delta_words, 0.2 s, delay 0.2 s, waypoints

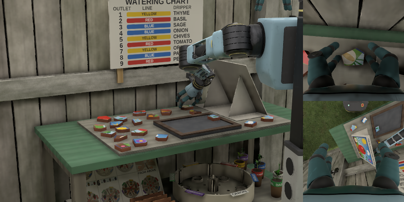R 512 41 1860, 0 100 0, -99 0 -12, 112, tips 19 -66 131, 19 66 131, -19 66 131, -19 -66 131. L 166 499 2080, -36 73 58, 85 0 53, 65, tips 19 41 131, 19 -41 131, -19 -41 131, -19 40 131. Base. Camera 545, 0 23 97, 100 1 0

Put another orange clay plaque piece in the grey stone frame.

R right 0 tipaway 0 L right 1 down 7 close 33t500485498i500521497m500521497r500479497 B500500500
